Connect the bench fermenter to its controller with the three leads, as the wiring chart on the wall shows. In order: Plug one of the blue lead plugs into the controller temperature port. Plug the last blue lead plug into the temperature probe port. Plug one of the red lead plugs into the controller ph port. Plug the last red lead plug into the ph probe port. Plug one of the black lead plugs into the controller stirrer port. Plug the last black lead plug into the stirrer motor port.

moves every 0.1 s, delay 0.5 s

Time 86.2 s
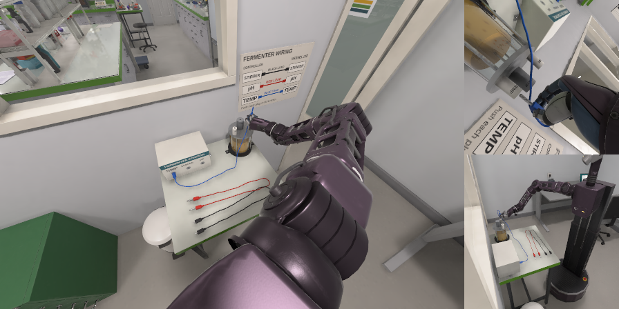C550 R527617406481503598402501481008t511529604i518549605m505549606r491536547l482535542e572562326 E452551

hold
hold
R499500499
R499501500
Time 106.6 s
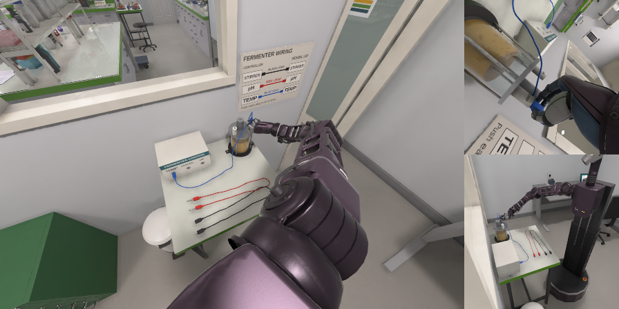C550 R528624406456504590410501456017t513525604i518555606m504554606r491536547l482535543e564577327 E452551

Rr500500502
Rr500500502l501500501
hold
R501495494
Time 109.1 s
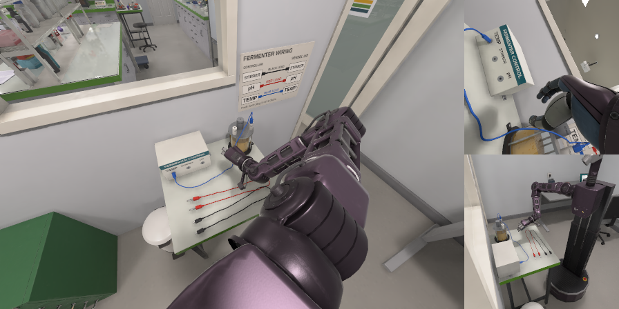C550 R498638358487577562426451546033t512517604i520562605m505563605r491534555l482533550e569568327 E452551

R468519472476515506500
R473518476476515506500e475518498
R480515483479513505500
R489510491486509503500
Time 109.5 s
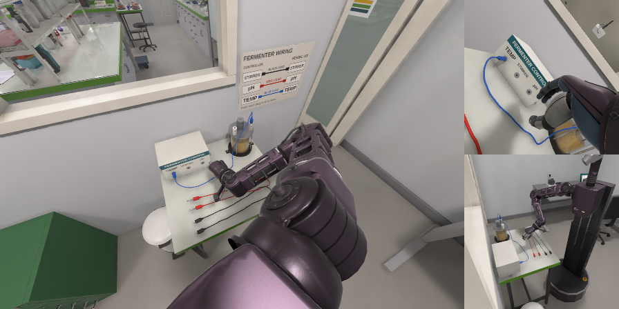C550 R482649343486592535442463572033t512517604i520562605m505563605r491534555l482533550e558582329 E452551

R497506497492505501500
hold
R500500499499501500500
hold
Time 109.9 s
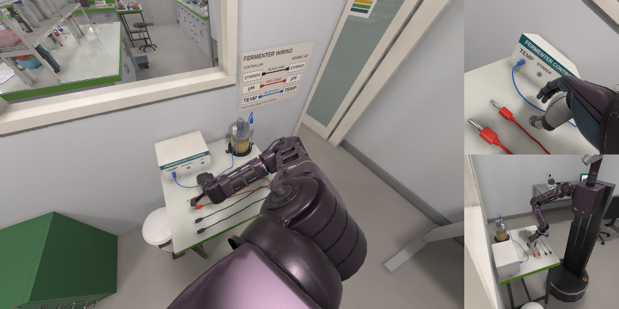C550 R468657331481598505461488591033t512517604i520562605m505563605r491534555l482533550e546593328 E452551

hold
R494511497500501500500t500502500i500499500m500499500
R489522495500502500500t501507499i500497500m500497499r500500499
R489526495501502500500t500502500i500499500m500499500r500499500
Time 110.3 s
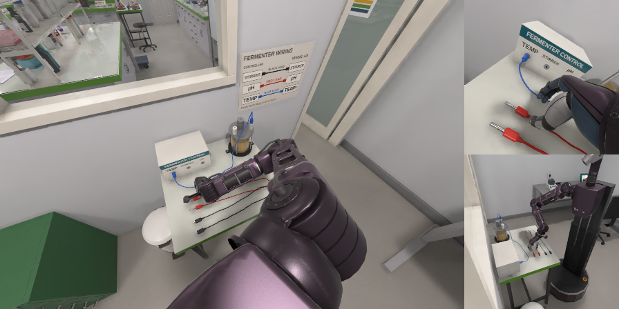C550 R465660328479597493470500595033t512517604i520562605m505563605r491534555l482533550e543594328 E452551

R492522497t500507499i500497499m500497499r500500499
R496516498t500499500i500499500m500500501r500500501
R498510499t500505499i500497500m500497500r500500499
Rt500499500i500501500m500500501r500500501
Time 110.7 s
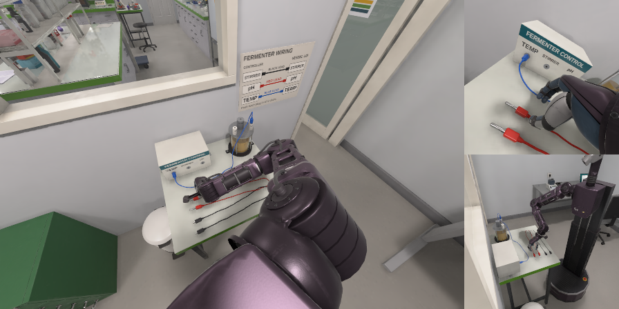C550 R465662328478597493471501596033t512517604i520562605m505563605r491534555l482533550e542596327 E452551

R499501499t500506499i500498500m500497499r500500499l500500499
Rt500499501i500499500m500499500r500500501l500499500
Rt500504500i500497500m500497499r500500499l500500499
R500500500t500501501i500496500m500496500r500500501l500500501
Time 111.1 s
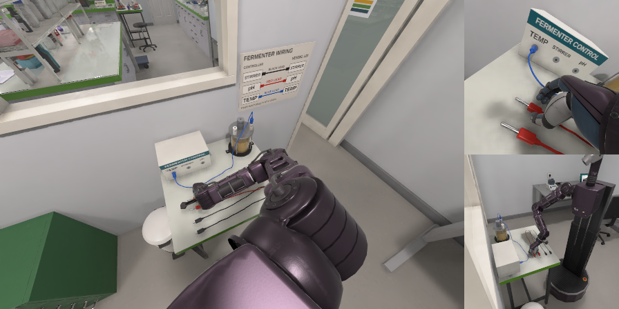C550 R461671327478597494473500596024t513523604i520559605m505560605r492534555l482533550e538602323 E452551

Rt500502501
Rt500502501i500496501m500496501
Rt500504500i500496500m500496500
Rt500505500i500495500m500495500
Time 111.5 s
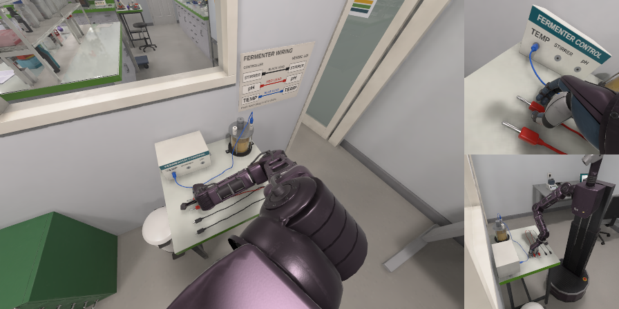C550 R461672327478597494473500596020t513525603i520558605m505558605r492534555l482533549e537602323 E452551

Rt500501500i500494500m500495500
Rt500505498i500498499m500499499
Rt501511496i499496498m500497498r500500498l500500498
Rt502518494i499495497m499495497l501500498
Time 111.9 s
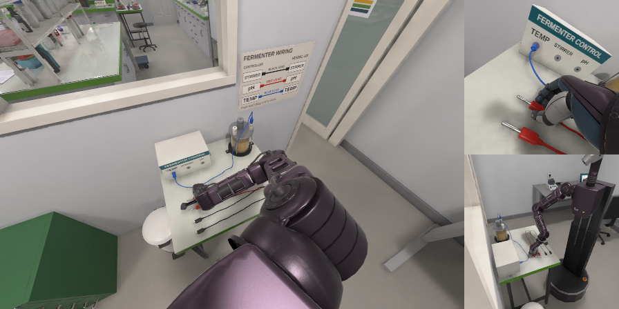C550 R461672327478597494473500596015t513526605i520554605m505554605r492534556l482533550e537602323 E452551

Rt502515494i499493497r500500497
Rt501514495m499493497l501500498
Ri498492498r500500498
Rr500500498l500500498
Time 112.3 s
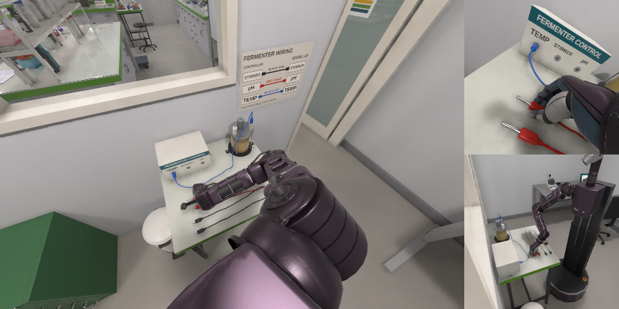C550 R461672327478597494473500596011t513527605i520550606m506551606r492534556l482533550e537602323 E452551

R500497499
R500493499m500493497r500500498l500500498
R499485499e502491506
R499477499i499492497r500500498l500501498e503488509
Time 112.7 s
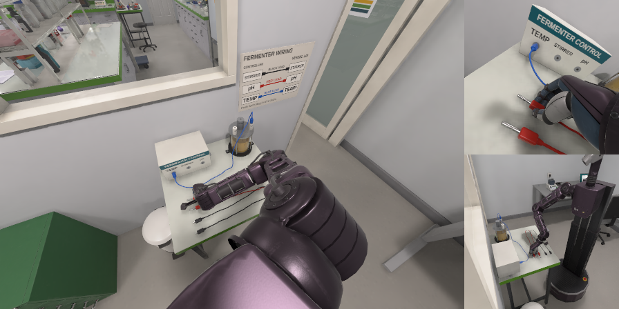C550 R461672327478597494473500596009t513529604i520551605m505552605r492534553l482533548e537602323 E452551

R499478499
R500487500
Rr500501499l500501499
R500500499
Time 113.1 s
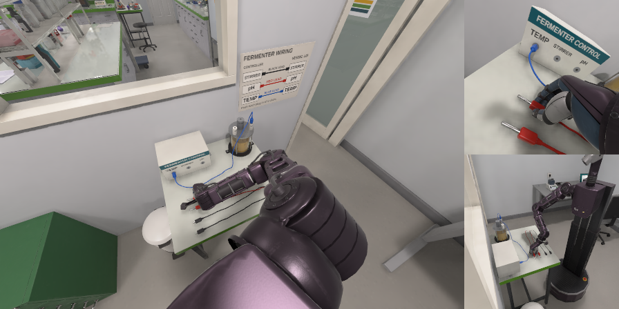C550 R461671327478597494473500596009t513529604i519551606m505551605r492534551l482533546e538602323 E452551

hold
R500498500498503502500
R501495503495507504500r500501499
R502492510492512506500
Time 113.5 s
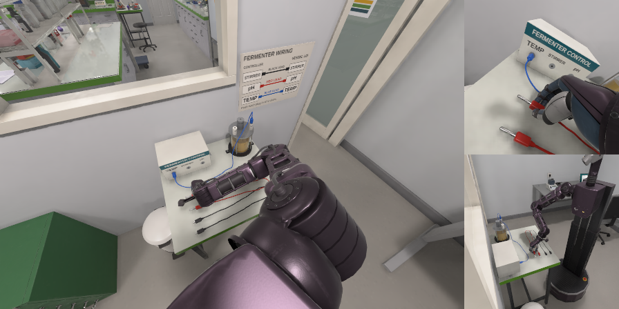C550 R461664327478597494473500596009t513529604i520551605m505551605r492534549l482534544e539598326 E452551

R504491520489518507500
R507492526486522507500
R509494529486523506500
R510496528487524505500
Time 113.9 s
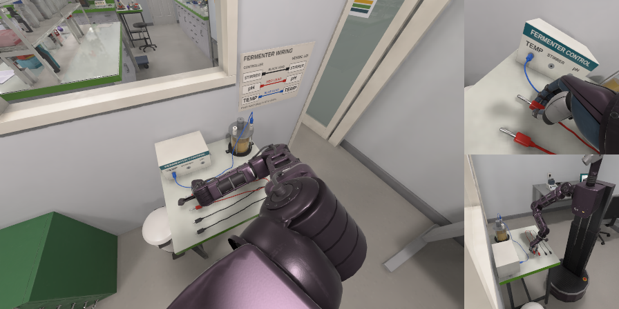C550 R461663327476597493475501597009t513529604i520551605m505551605r492534548l482535543e539598326 E452551

R512498526487524504500e505491504
R512500522487525503500e504492504
R512501518488525503500
R512502513488525502500
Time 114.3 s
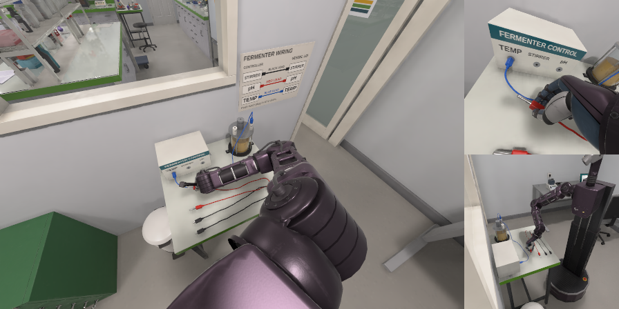C550 R463660335464592485500517599009t513529604i520551605m505551605r492535547l482535543e542596327 E452551

R512502509489524502500
R511503506489525502500
R510504503489525502500
R508504502488525503500
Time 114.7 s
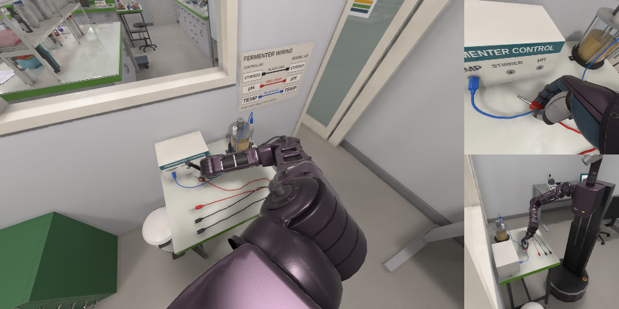C550 R467659346453587482532535588009t513529604i520551605m505551605r492535547l482535543e545592328 E452551

R506503501488525505500
R504503500490521505500
R502502500493514504500
R501501500496508502500
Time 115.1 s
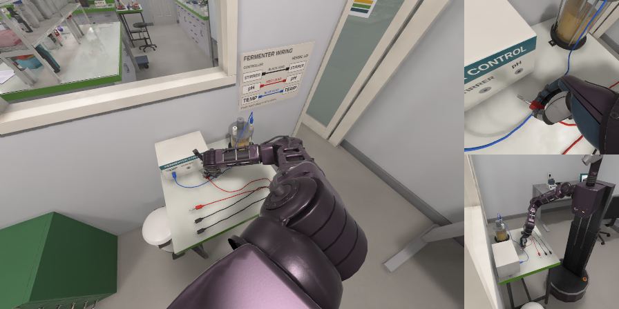C550 R472660350444582487558550565009t513529604i520551605m505551605r492535547l482535543e546592328 E452551

hold
R499500499
hold
hold
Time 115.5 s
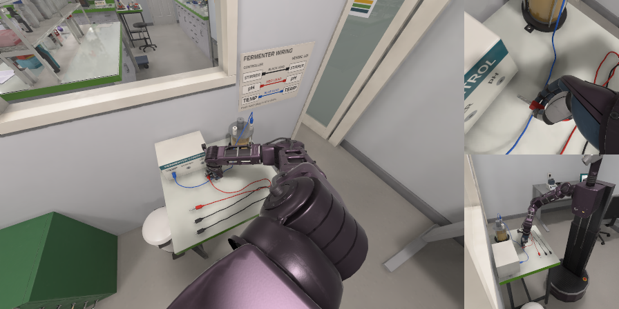C550 R474662351436577493571562535009t513529604i520551605m505551605r492535547l482535543e547594327 E452551

R494499510e493497504
R490499520
R489499520500501500500
R493500514
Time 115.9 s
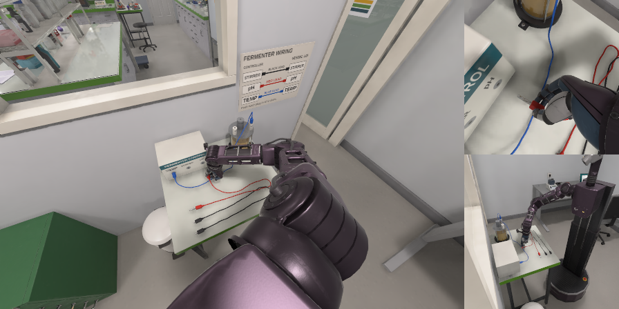C550 R474662351435576495571563530009t513529604i520551605m505551605r492535547l482535543e547594326 E452551

R496499508
R497499506
R497499505
R497499505
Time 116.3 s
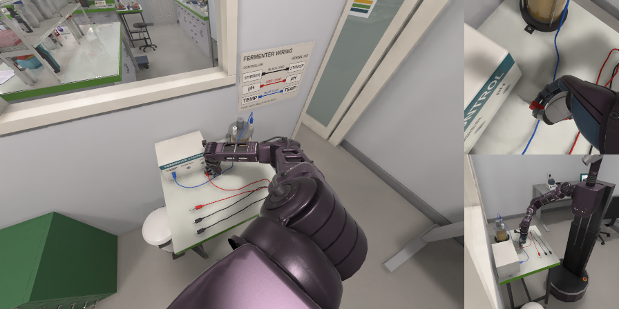C550 R472662356435576494571563530009t513529604i520551605m505551605r492535547l482535543e544594328 E452551

R498499504
R498500503
hold
R499499500
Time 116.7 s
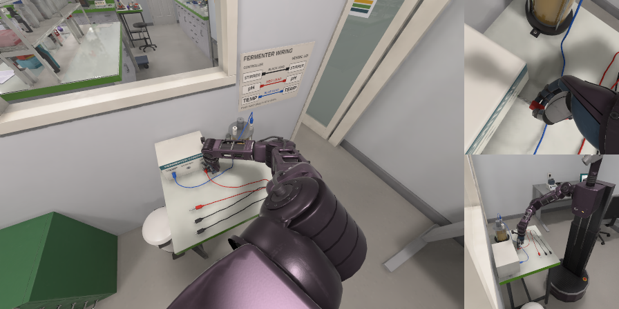C550 R470662360435576495571564529009t513529604i520551605m505551605r492535547l482535543e540594328 E452551

hold
hold
Rt502517494i499490497m500491496r499501500
Rt504528486i498484493m499485492
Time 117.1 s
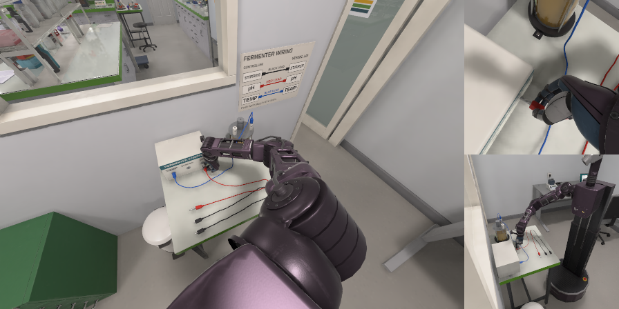C550 R469662362435576495571563529009t513529604i520551605m505551605r492535547l482535543e539595328 E452551

R498499502t505534481i497481491m499482490
R496499506t505534480i496481491
R495499508t505535480
R494499509
R494498508t505536479
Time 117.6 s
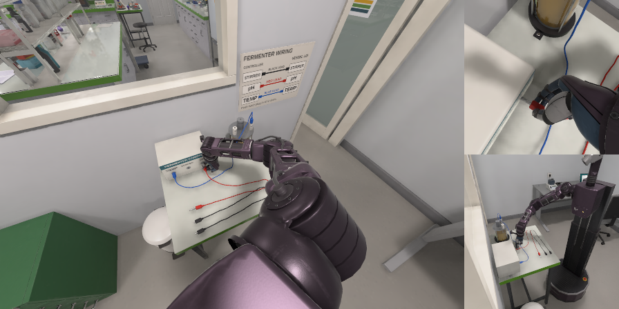C550 R469662362435576495571563529009t513530604i520551605m505551605r491536547l482535543e538595328 E452551

R493497508
R493496508
R494496508
R494497506t508536478i492482491
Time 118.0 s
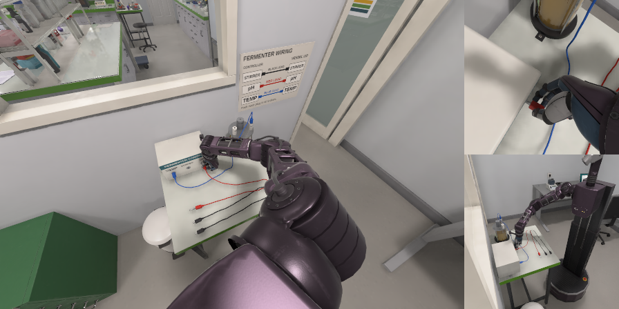C550 R468662364435576495572563529008t513529604i525549605m504550604r491536547l482535543e536595329 E452551

R493497504
R494499503
R495500503t509535480
R496500504
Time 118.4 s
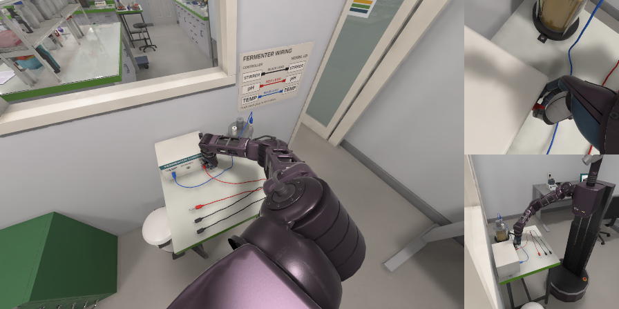C550 R467662367436576494572563529007t511529604i525548604m504550604r491536547l482535543e534595329 E452551

R497499505
R496499505
R496499506
R495499506
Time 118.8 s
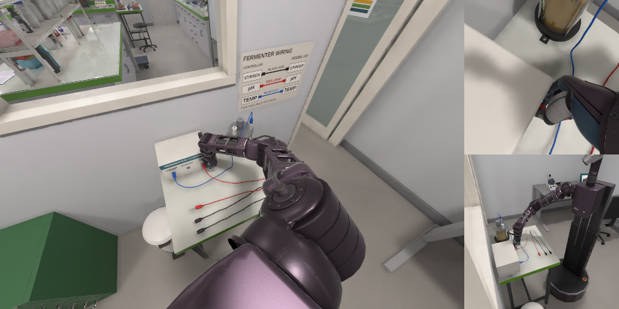C550 R466662367435576495572563529008t510531604i517551605m504551604r491536547l482535543e533595329 E452551

R495499506
R495499505501500501500t512535479i500481491
R495499505
hold
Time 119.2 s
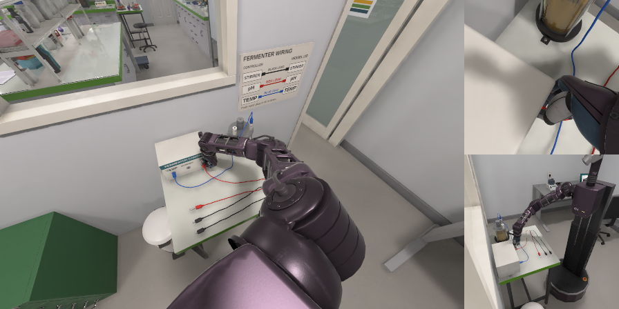C550 R466662368435576495572563529008t509530604i517550605m504551604r491536547l482535543e533595330 E452551

hold
R498499500
R500499495
R500499495
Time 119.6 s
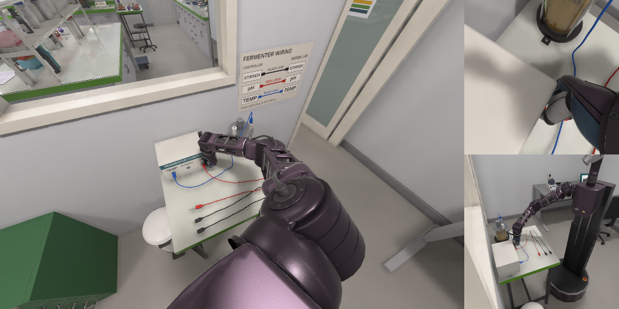C550 R466662369435576494572563529008t509530604i517550605m504551604r491536547l482535543e531595330 E452551

R500499496
hold
hold
R499499500t505519492i499489496m500490496
R498499501t499500500i500499500m500499500
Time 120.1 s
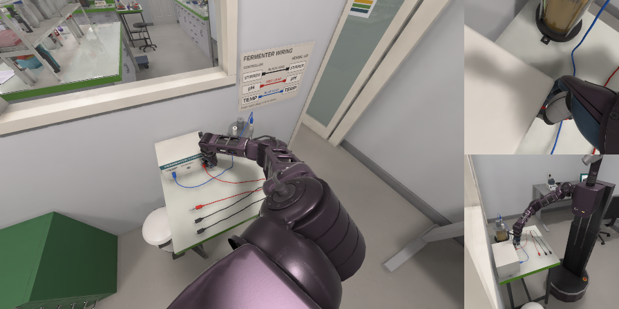C550 R467662367435576495571564530008t511530604i519551605m504551604r491536547l482535543e534595329 E452551

R498499501t500498500i500502500m500502500
R499499500t501496500i499504500m500504500
R502499493t502491500i500507500m500507500r500500501l500500501
R507499485i500508500m500508500r500499504l500499503
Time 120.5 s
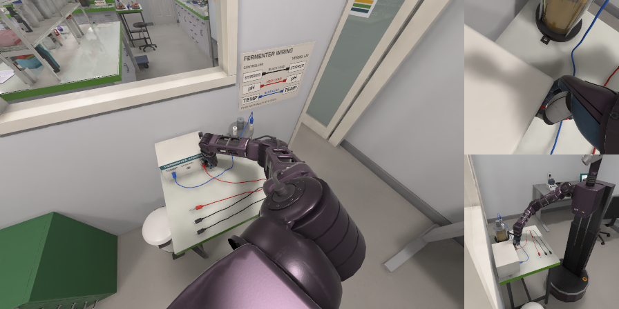C550 R467662367435575495571564530008t511530604i519551605m504551604r491536547l482535543e534595329 E452551

R513498475t501495500i501504500m501504500r500499503l500499502
R515497470i501499500m501499500r501498504l501499504
R511498478i501498500r500499503l500500503
Rr500499503
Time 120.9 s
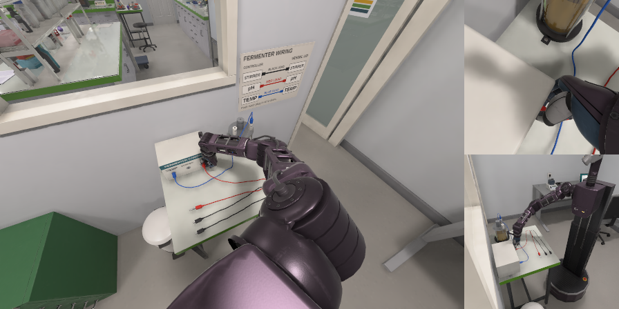C550 R466662368435575495571564530015t511527604i519554605m504554605r491536547l482535543e534595329 E452551

Rl500500501
Rt500501500r500500502l500500501
hold
hold
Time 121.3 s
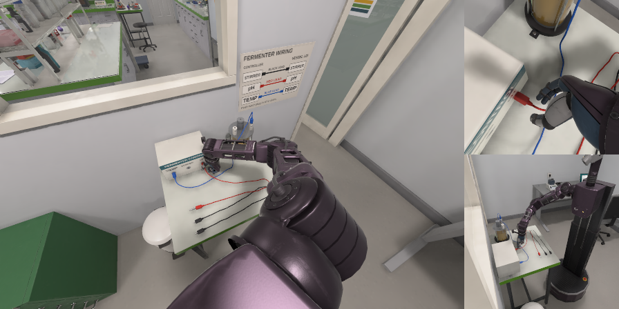C550 R471661358435575495571564530026t512520604i520559605m505559605r492534552l482534547e541595328 E452551

R507490495e510490503
R514481492501498500500l501499501
R514481492506491498500
R508488492510482497500
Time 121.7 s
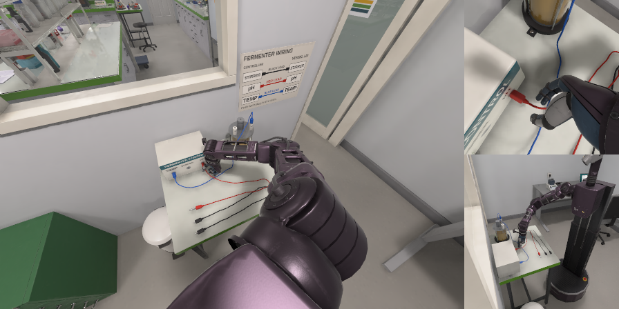C550 R472661357435575495571564530025t512520604i520558605m505558605r491534555l481534549e543594327 E452551

R501493491513477496500
R497495490514475496500t500495500i500504500m500505500
R493497488513475496500
R492499486513476495500
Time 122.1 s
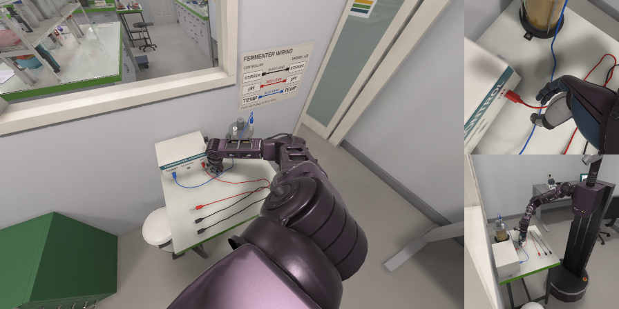C550 R475657356435576495571563532024t512521604i520558605m505558605r491534555l482533550e547591328 E452551

R490500482513475495500
R489502479513475495500
R488503476512475495500
R489503473512475494500
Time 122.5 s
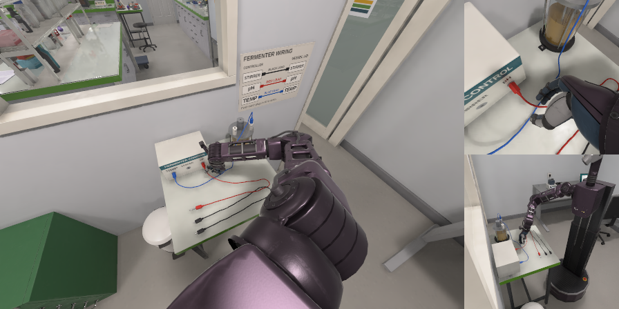C550 R476654352442581489558551564029t512519604i520560605m505560605r492534555l482533550e551588329 E452551

R490503471511475494500e495504500
R492504468511475494500
R494505466511475495500
R497505464510474495500
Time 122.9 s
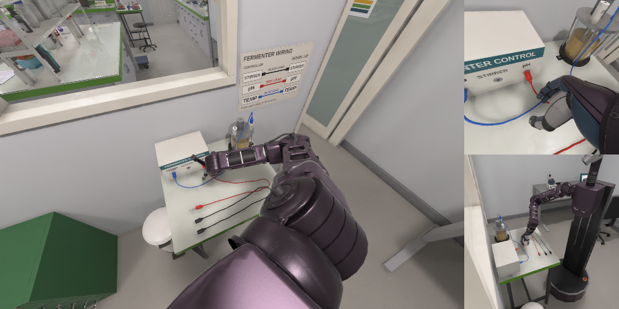C550 R472655345453587486534533588034t512516604i520562605m505563605r491534555l482533550e550590328 E452551

R500506466510474495500
R502507470510475496500
R502507480508481497500
R502506489505488498500
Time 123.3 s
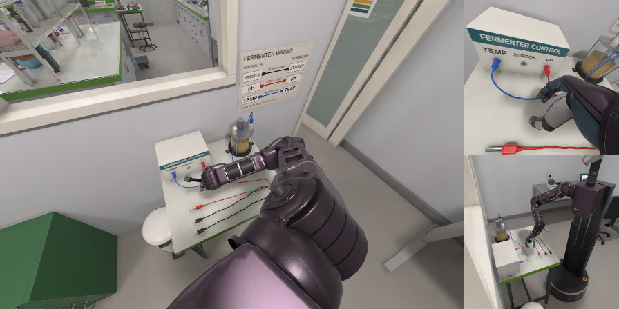C550 R469656333466593486501516599034t512516604i520562605m505563605r492534555l482533550e548592328 E452551

R501504496502494499500
hold
hold
hold
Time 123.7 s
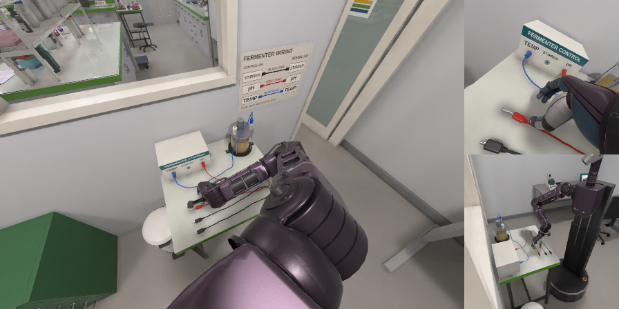C550 R470659320477597489467502594034t512516604i520562605m505563605r492534555l482533550e548595326 E452551

hold
R493511497500506501500t500505500i500496500m500495500e489510496
R487522494500511501500t501504500i500498500m500498500
R487525494500509500500t500504500i500497500m500496500
R492522496t500504500i500498500
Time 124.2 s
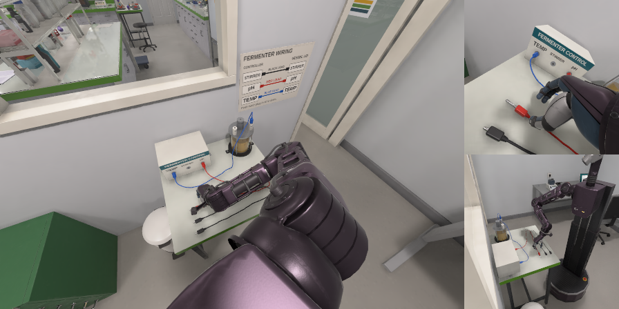C550 R470660319479597491459500591034t512516604i520562605m505563605r492534555l482533550e549595325 E452551

R496516498500501500500t500501500
R498510498t500504499i500497499m500498499
R499504499t500499500i500499500m500500501
Ri500501500m500501500
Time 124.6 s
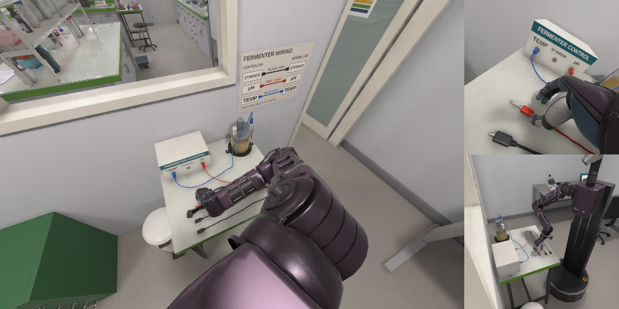C550 R467666317477597492468500595027t513520604i520560605m505560605r492534555l482533550e545599323 E452551

hold
Rt500503501i500496501m500495500
R499500499i500496500m500496500
Rt500504500i500495500m500495500
